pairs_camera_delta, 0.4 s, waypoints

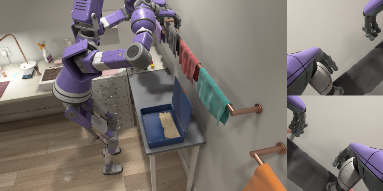R 150 -371 1126, 34 65 68, 89 -46 0, 45, tips 15 17 125, 21 76 126, 4 76 125, -13 76 121. L 122 -475 1251, 35 71 61, -94 27 23, 43, tips 15 -18 124, 21 -76 125, 4 -76 125, -13 -77 122. Base. Camera 1757, -6 -75 -65

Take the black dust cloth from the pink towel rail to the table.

R: position x=+14 y=-5 z=-1 rotation rx=-0.4 ry=-0.7 rz=+0.7 grip=+1 thumb thumb_x=+0 thumb_y=+1 thumb_z=+0 index index_x=+0 index_y=+0 index_z=+0 middle middle_x=-1 middle_y=+0 middle_z=+1 ring ring_x=+0 ring_y=+0 ring_z=+0 | L: position x=+14 y=-5 z=-1 rotation rx=+0.0 ry=-0.6 rz=+0.7 grip=-1 thumb thumb_x=+0 thumb_y=+0 thumb_z=+0 index index_x=+0 index_y=+0 index_z=+0 | base forward=+0 left=+0 turn_left=+0.0
